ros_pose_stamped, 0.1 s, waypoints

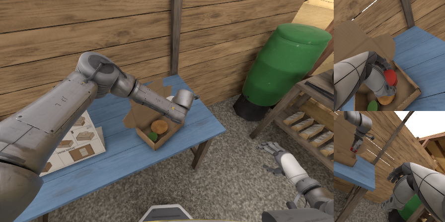R 344 -437 170, 56 8 -82, 82 12 57, 67, tips 12 9 134, 25 92 136, 6 93 136, -11 93 131. L 654 -68 138, 3 -6 -100, -85 -53 0, 46, tips 13 -19 134, 25 -80 135, 6 -82 136, -11 -75 131. Base. Camera 132 -7 761, 64 -3 -76, -5 -100 0
right_pose: {position: {x: 0.3441, y: -0.4370, z: 0.1704}, orientation: {x: 0.625, y: 0.722, z: 0.224, w: 0.194}}
right_gripper: {position: 0.0673}
right_thumb: {thumb_x: 0.0118, thumb_y: 0.0090, thumb_z: 0.1341}
right_index: {index_x: 0.0253, index_y: 0.0922, index_z: 0.1357}
right_middle: {middle_x: 0.0065, middle_y: 0.0927, middle_z: 0.1357}
right_ring: {ring_x: -0.0111, ring_y: 0.0931, ring_z: 0.1313}
left_pose: {position: {x: 0.6541, y: -0.0681, z: 0.1382}, orientation: {x: 0.873, y: -0.487, z: 0.030, w: 0.018}}
left_gripper: {position: 0.0456}
left_thumb: {thumb_x: 0.0134, thumb_y: -0.0190, thumb_z: 0.1344}
left_index: {index_x: 0.0251, index_y: -0.0798, index_z: 0.1352}
left_middle: {middle_x: 0.0063, middle_y: -0.0819, middle_z: 0.1358}
left_ring: {ring_x: -0.0114, ring_y: -0.0752, ring_z: 0.1313}
base: {forward: 0.0000, left: 0.0000, turn_left: 0.000}

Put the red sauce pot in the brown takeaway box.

right_pose: {position: {x: 0.3443, y: -0.4361, z: 0.1708}, orientation: {x: 0.625, y: 0.722, z: 0.225, w: 0.194}}
right_gripper: {position: 0.0678}
right_thumb: {thumb_x: 0.0119, thumb_y: 0.0081, thumb_z: 0.1341}
right_index: {index_x: 0.0253, index_y: 0.0923, index_z: 0.1357}
right_middle: {middle_x: 0.0065, middle_y: 0.0929, middle_z: 0.1358}
right_ring: {ring_x: -0.0111, ring_y: 0.0932, ring_z: 0.1313}
left_pose: {position: {x: 0.6625, y: -0.0651, z: 0.0878}, orientation: {x: 0.873, y: -0.487, z: 0.030, w: 0.018}}
left_gripper: {position: 0.0317}
left_thumb: {thumb_x: 0.0114, thumb_y: -0.0242, thumb_z: 0.1331}
left_index: {index_x: 0.0248, index_y: -0.0785, index_z: 0.1351}
left_middle: {middle_x: 0.0063, middle_y: -0.0778, middle_z: 0.1351}
left_ring: {ring_x: -0.0114, ring_y: -0.0750, ring_z: 0.1313}
base: {forward: 0.0000, left: -0.0007, turn_left: 0.000}
